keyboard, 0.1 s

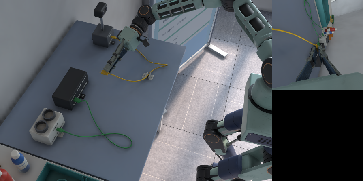R -110 964 858, -57 41 -72, -19 -91 -36, 9. Base. Camera 1077, 0 79 61, 100 0 0

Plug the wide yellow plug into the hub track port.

> a11 f6 w8 k3 j1 x9
